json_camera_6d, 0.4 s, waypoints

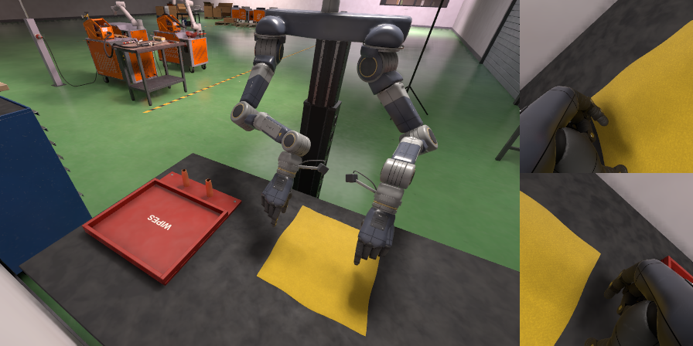R 61 139 770, -3 80 60, -50 51 -70, 35, tips 15 12 125, 15 81 126, 7 44 74, -10 40 66, -21 39 60. L 278 219 670, -2 80 60, 51 -51 70, 35, tips 15 -12 124, 15 -81 126, 6 -44 74, -10 -40 66, -21 -39 59. Base. Camera 654, 3 -80 -59
{"right": {"position": [0.061, 0.139, 0.770], "rotation": [0.866, 0.317, -0.386, -0.499, 0.509, -0.702], "gripper": 0.035, "thumb": [0.015, 0.012, 0.125], "index": [0.015, 0.081, 0.126], "middle": [0.007, 0.044, 0.074], "ring": [-0.010, 0.040, 0.066], "little": [-0.021, 0.039, 0.060]}, "left": {"position": [0.278, 0.219, 0.670], "rotation": [-0.862, -0.319, 0.394, 0.507, -0.506, 0.698], "gripper": 0.035, "thumb": [0.015, -0.012, 0.124], "index": [0.015, -0.081, 0.126], "middle": [0.006, -0.044, 0.074], "ring": [-0.010, -0.040, 0.066], "little": [-0.021, -0.039, 0.059]}, "base": [0.000, 0.000, 0.000]}

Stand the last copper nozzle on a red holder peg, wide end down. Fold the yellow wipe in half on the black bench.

{"right": {"position": [0.095, 0.180, 0.772], "rotation": [0.867, 0.312, -0.389, -0.498, 0.506, -0.704], "gripper": 0.035, "thumb": [0.015, 0.012, 0.125], "index": [0.015, 0.081, 0.126], "middle": [0.007, 0.044, 0.074], "ring": [-0.010, 0.040, 0.067], "little": [-0.021, 0.039, 0.060]}, "left": {"position": [0.313, 0.260, 0.672], "rotation": [-0.862, -0.317, 0.395, 0.506, -0.505, 0.699], "gripper": 0.036, "thumb": [0.015, -0.012, 0.124], "index": [0.015, -0.081, 0.126], "middle": [0.006, -0.044, 0.074], "ring": [-0.011, -0.040, 0.066], "little": [-0.021, -0.039, 0.059]}, "base": [0.000, 0.000, 0.000]}
